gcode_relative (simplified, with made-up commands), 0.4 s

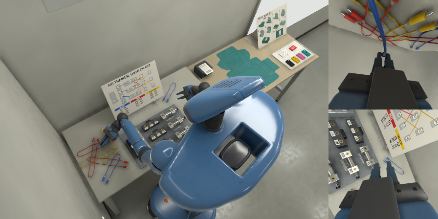R 433 -282 234, 60 30 -74, 79 -37 49, 22. L 571 305 95, -3 86 -51, -100 -7 -6, 12. Base. Camera -149 500 1586, 36 -39 -85, -70 -72 4

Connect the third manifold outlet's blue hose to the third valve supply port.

T1 G91 G1 X-0.3 Y-0.1 Z0.0
T2 G91 G1 X-6.8 Y-42.3 Z53.3 A-14.3 B-27.7 C2.8 S0.0
